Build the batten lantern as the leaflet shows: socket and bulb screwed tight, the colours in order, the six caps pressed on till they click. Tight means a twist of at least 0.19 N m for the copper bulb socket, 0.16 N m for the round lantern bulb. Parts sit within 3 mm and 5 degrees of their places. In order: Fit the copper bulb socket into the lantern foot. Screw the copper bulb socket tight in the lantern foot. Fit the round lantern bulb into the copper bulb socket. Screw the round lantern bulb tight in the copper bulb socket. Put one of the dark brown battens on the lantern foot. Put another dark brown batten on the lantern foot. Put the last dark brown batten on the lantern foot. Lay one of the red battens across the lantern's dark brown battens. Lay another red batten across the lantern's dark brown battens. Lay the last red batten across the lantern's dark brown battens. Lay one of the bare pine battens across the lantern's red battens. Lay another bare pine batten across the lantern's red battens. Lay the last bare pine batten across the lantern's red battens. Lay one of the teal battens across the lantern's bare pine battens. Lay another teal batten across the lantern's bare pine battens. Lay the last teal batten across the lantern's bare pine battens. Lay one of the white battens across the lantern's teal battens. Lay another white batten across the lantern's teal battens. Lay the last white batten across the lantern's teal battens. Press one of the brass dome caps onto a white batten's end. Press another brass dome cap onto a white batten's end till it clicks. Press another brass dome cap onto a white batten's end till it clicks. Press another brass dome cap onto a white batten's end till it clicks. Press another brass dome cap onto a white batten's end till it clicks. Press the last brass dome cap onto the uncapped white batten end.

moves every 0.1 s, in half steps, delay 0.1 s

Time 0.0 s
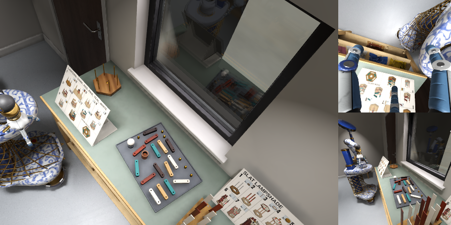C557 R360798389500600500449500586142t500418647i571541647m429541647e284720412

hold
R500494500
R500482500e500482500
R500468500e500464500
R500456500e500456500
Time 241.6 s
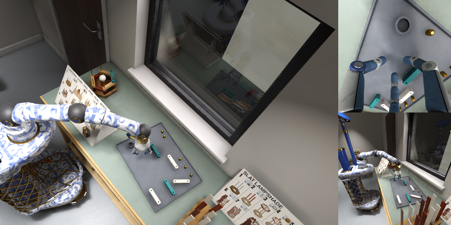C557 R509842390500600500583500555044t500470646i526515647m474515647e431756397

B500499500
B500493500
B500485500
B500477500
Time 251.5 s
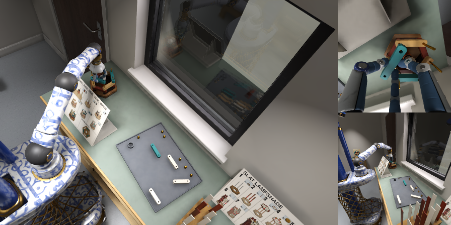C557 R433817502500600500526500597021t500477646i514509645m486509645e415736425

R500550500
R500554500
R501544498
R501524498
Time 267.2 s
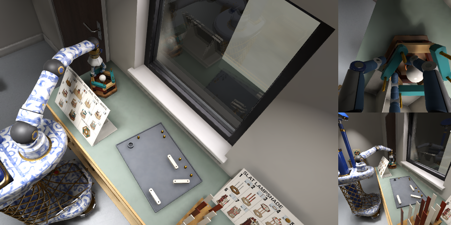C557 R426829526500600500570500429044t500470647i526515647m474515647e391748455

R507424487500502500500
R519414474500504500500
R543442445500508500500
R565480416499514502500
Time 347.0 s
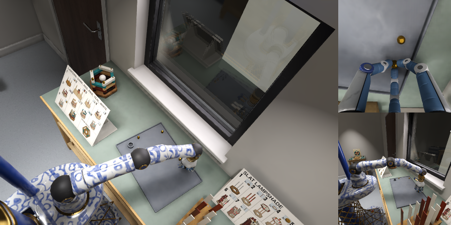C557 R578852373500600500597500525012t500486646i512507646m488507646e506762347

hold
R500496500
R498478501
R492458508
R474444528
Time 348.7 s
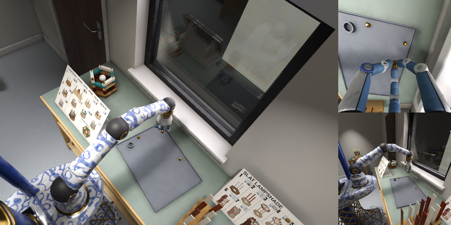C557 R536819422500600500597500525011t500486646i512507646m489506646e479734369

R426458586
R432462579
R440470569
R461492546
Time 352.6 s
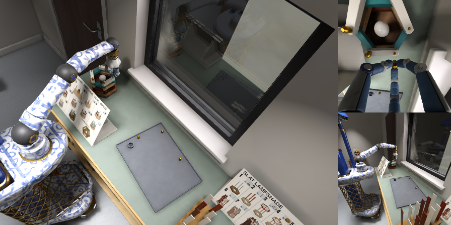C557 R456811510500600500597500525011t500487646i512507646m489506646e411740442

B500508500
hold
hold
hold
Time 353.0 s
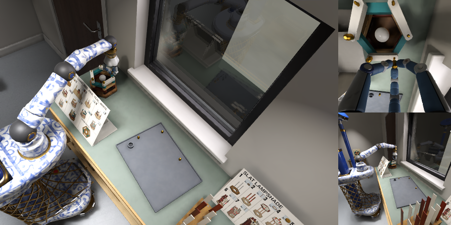C557 R454811512500600500597500525011t500487646i512507646m489506646e408740445

hold
R503516495
R504532491
R503528495
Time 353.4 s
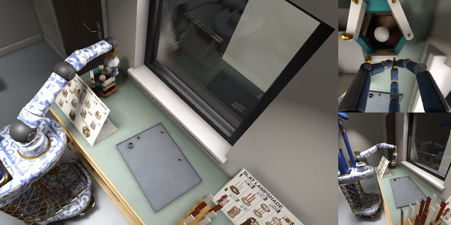C557 R455813511500600500597500525011t500487646i512507646m489506646e408740445

R501516498
R500514500
R500512500
R500510500
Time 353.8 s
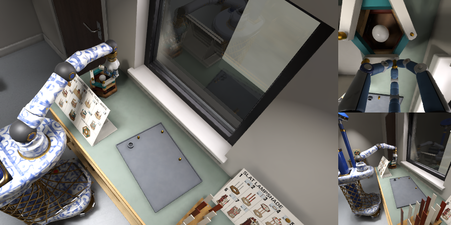C557 R455817511500600500597500525011t500487646i512507646m489506646e408741445

hold
hold
R500508500t500507497i491495496m509496496
R500516500t500512494i485491492m515492492
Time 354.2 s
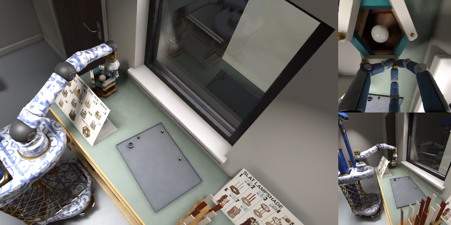C557 R455818511500600500597500525011t500487646i512507646m489506646e408741445

R501516498t500514493i483490490m517491490
R501518498
R502518501i482490489
hold
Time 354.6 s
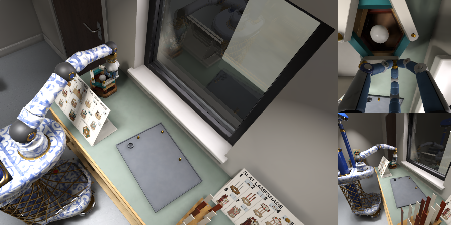C557 R455819511500600501597499525010t500487645i512507646m490506645e409741445

Rt500513493m517490489
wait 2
R500504500t500510495i486492492m513493492
R501490498t500508497i489494495m510495495
R501482498t500506498i491495496m508496496
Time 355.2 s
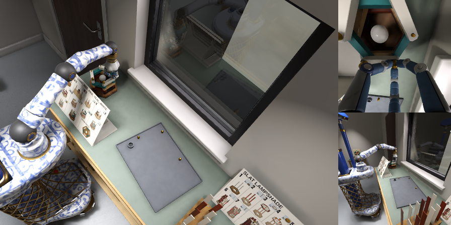C557 R455819511500600500597500525010t500487646i512506646m490505645e409741445

R501478498t500505498i492496496m506497497
R500486500t500503498i494497497m503499499
Rm501500500
Rt500500501i499500499m501500500
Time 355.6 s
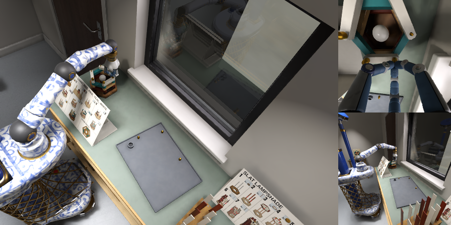C557 R455816511500600500597500525001t500490644i507504644m494503644e408740445

Rt500500503i500501503m499501503
Rm500501503
Rt500503501i499500502m501500502
Rt500505500i496498500m504498500
Ri497498500m502499500
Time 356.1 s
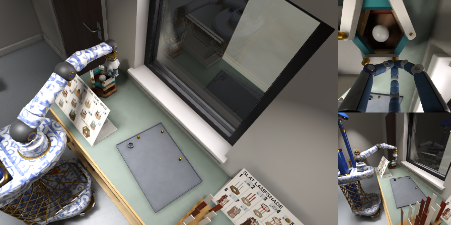C557 R455816511500600500597500525002t500490647i508505647m493504647e408740445

Rt500504498i494497497m505497497
R500500500
Rt500505498i493496497m506496497
Rt500505498i494496497
R503488497t500503499i496497498m504497498
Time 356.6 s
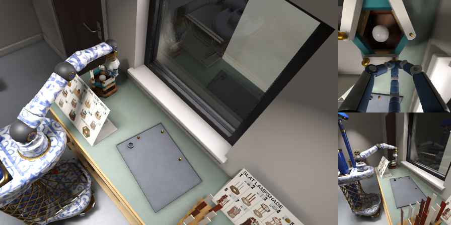C557 R455816511500600500597500525000t500493647i506504647m494504647e408740445

R508470492t500496499i502501499m498501499
R533474476t500488499i510505499m490506499
R569502452t500488499i512507499m488507499
R589534439t500490500
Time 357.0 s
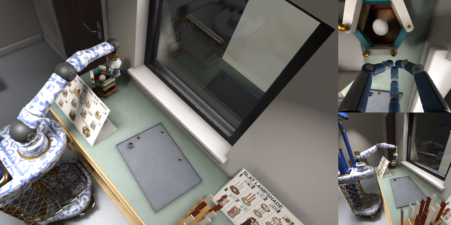C557 R460812507500600500597500525010t500486646i511506646m489506646e410739443

R589560439
R586574442m497502501
R583578443t500499500
R578578446
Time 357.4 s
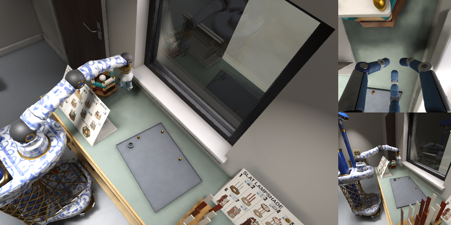C557 R479825494499600500597501525027t500479646i519511646m481511646e421745438

R569576452
R548566465
R525550484
R507530496
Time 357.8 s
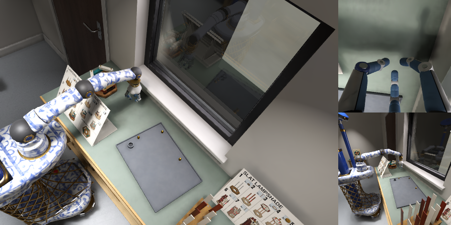C557 R492841484499600500597501525028t500478646i519511646m481511647e430758435

R500512500
hold
hold
hold
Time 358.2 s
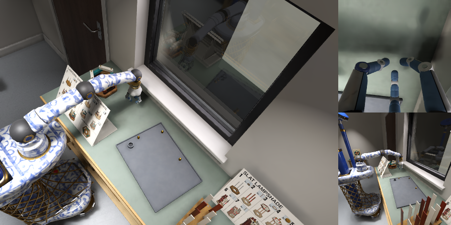C557 R492844484500600500597500525028t500478646i519511646m481511647e431761435

hold
B500495500
R500500500 B500487500
B499478500
B499469499
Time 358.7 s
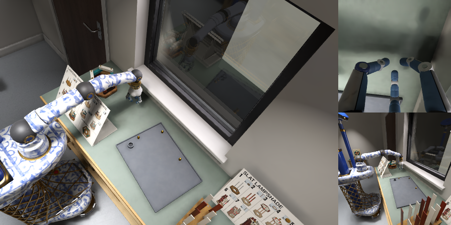C557 R494844482500600500597500525028t500478646i519511646m481511647e433761433

B499462499
B499456499
B499450499
B499446499
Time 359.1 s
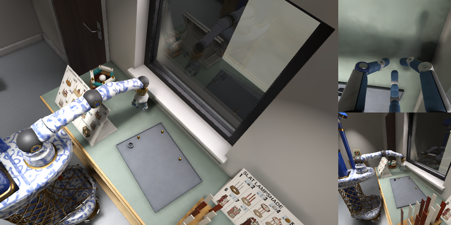C557 R506844470500600500597500525028t500478646i519511646m481511647e444761421

B499444499
B499444499
B499445500
B499448500
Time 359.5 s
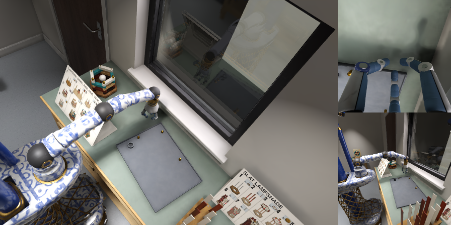C557 R523844452500600500597500525028t500478646i519511646m481511647e461761403

B498453499
B499458499
B499465499
B499474499
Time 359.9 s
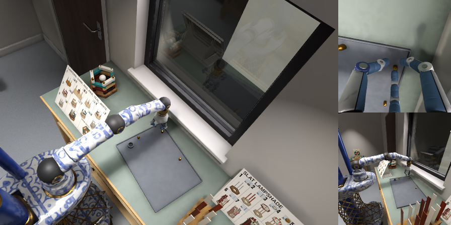C557 R537844436500600500597500524028t500478646i519511646m481511647e475761387

B500483500
B500492500
hold
hold
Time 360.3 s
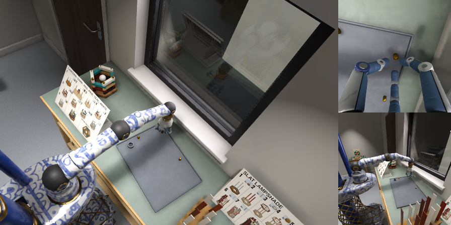C557 R543844430500600500597500524028t500478646i519511646m481511647e481761381

hold
hold
R497506505
R495510511500498500500
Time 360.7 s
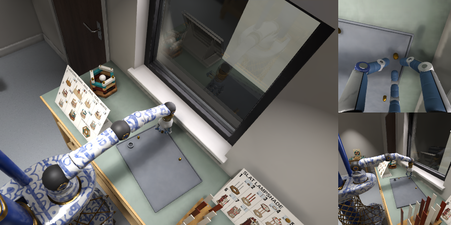C557 R543844430500600500597500524028t500478646i519511646m481511647e481761381

hold
R498502501
hold
hold
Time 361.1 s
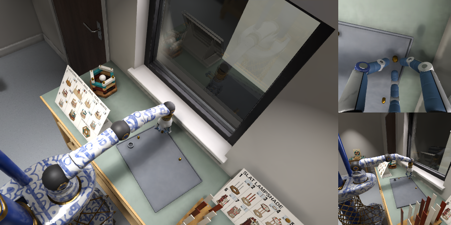C557 R542845431500600500597500525028t500478646i519511646m481511647e480763382

R502512500t500502500i498499500m503498500
R502524500t500502499i498499499m503498498
R500530500t500505498i493496497m508496497
R500528500t500499500i500500501m501500500
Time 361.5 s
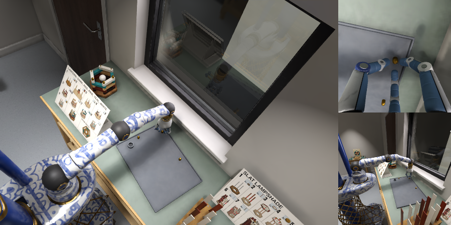C557 R542848431500600500597500525025t500480646i518510646m483510647e481765382

R500518500t500502499i497498499m503498499
R500508500t500504499i495497498m505497498
Rt500498501i501500501m499500501
Rt500500501i498499500m501499500
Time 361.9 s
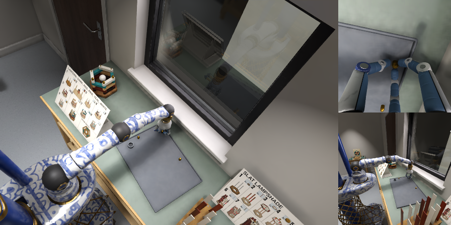C557 R542852431500600500597500525017t500482645i514508645m487508645e481768382

R500500500t500502499i495498498m504498498
Rt500500501i502501501m497502501
Rt500500501i503502502m497502502
Rt500502501
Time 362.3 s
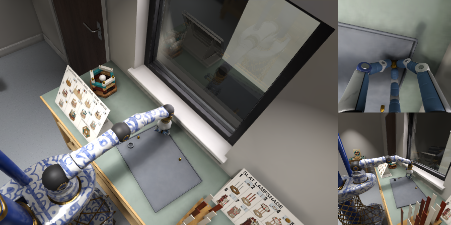C557 R542852431500600500597500525016t500482646i513507645m487507645e481768382

Rt500504500m498501501
Rt500505500
Rt500504500
Rt500501500i496498499m504498499
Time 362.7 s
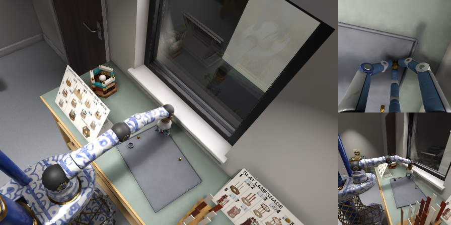C557 R542852431500600500597500525017t500486646i516509647m484509647e481768382

R500496500t500504498i491495497m508495497
R498476501t500502500i496497500m504498500
R495450503t500501500i499500500m500501500
R489420512t500504499i496498498m504498498
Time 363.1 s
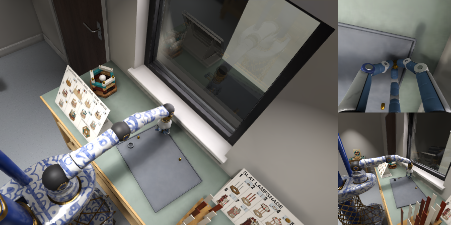C557 R542849432500600500597500525012t500488646i513507647m487507647e481766382

R479400519t500506497i492496495m507496496
R468388527
R461384531t500506497i492496496m508495496
R461388533
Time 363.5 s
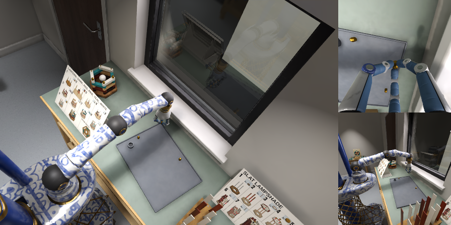C557 R537826437500600500597500525010t500489646i512507646m487507646e477754383

R465402530
R476446521
R487488511
hold
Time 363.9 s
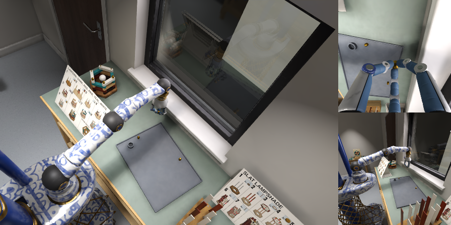C557 R530810443500600500597500525010t500489646i512507646m487507646e473749385

R498502500
hold
hold
hold
B500503500
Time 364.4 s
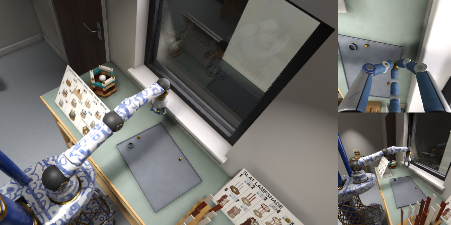C557 R530810443500600500597500525010t500489646i512507646m487507646e472749385

B500508500
B500513500
B500519500
B501525500
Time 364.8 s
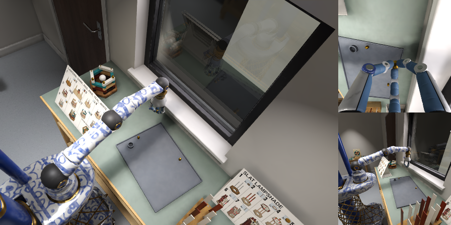C557 R528810445500600500597500525010t500489646i512507646m487507646e470749388

B501530500
B501535500
B500539500
B500543500
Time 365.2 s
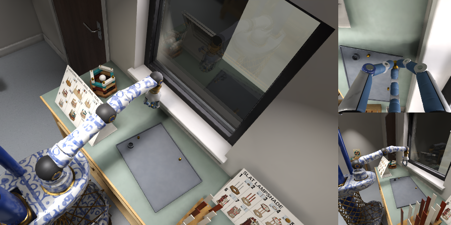C557 R519810455500600500597500525010t500489646i512507646m487507646e461749397

B501546500
B501549499
B501552499
B501554500
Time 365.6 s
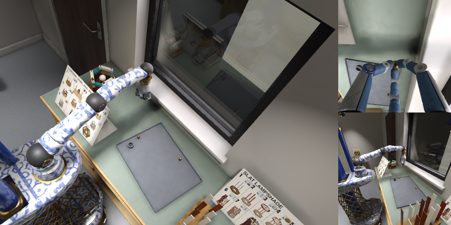C557 R505811469500600500597500525010t500489646i512507646m487507646e448749412

B501555500
B501556500
B501556500
B501555500
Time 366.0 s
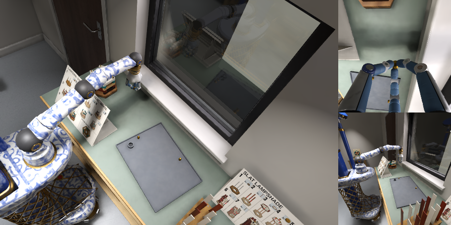C557 R489810487500600500597500525010t500489646i512507646m487507646e431749430

B501553500
B501551500
B501550500
Ri492497497m509496496 B501547499
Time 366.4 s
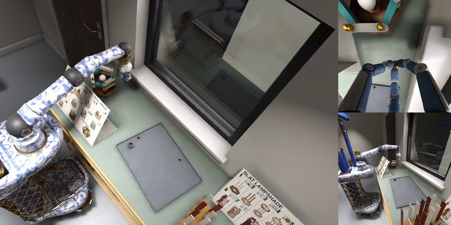C557 R473810504500600500597500525010t500489646i512507646m487507646e415749447

B501543499
B501539500
B500535500
B500530500
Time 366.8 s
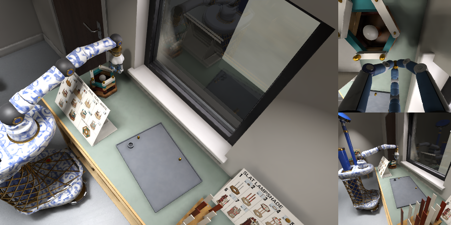C557 R460810518500600500597500525010t500489646i512507647m488507646e402749461

B501525500
B501519500
B500514500
B500508500
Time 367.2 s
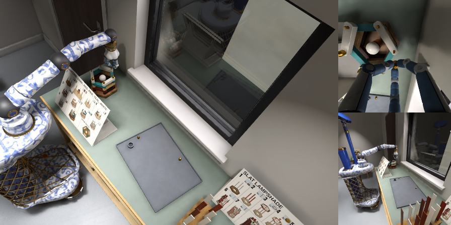C557 R452811527500600500597500525010t500489646i512507647m488507646e394749469

hold
R502500500
hold
hold
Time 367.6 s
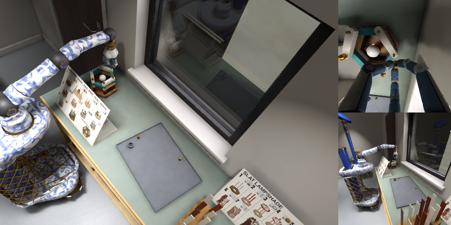C557 R451810528500600500597500525010t500489646i512507647m488507646e393749471

R494512500
R489524501
R489520501
R496512501
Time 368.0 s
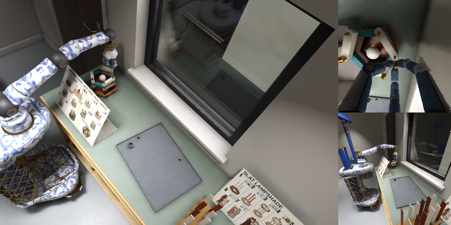C557 R450813529500600500597500525010t500489646i512507647m488507646e392748471

R500510500
R500512500
R500514500t500504498i491497495
R500514500
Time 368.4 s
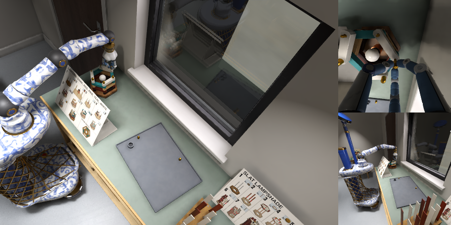C557 R449816529500600500597500525010t500490646i512507647m488508646e392747471

R500514500
hold
hold
R500504500
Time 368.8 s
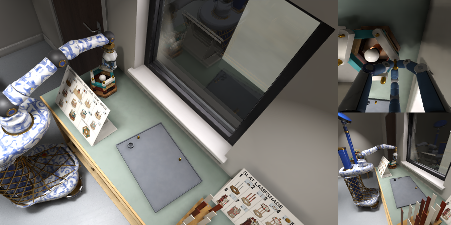C557 R449817528500600500597500525010t500490645i511508645m487508646e392747471

R500498500i493496497
hold
R500500500
hold
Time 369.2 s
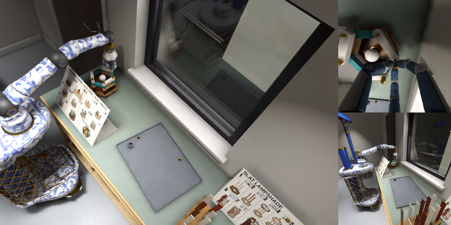C557 R449816529500600500597500525010t500489646i511507646m487508646e392747471

hold
R498500501
R495500505m510495495
R495506503
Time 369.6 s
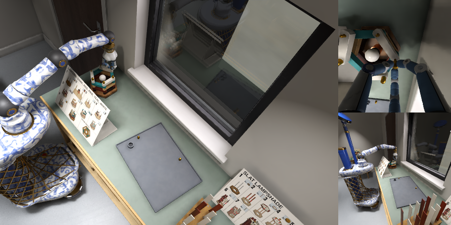C557 R449816529500600500597500525010t500489646i511507646m487507646e392747471

R498512500
R500510500t499503499i494497498m508497496
Rt499503499
Rm509496495
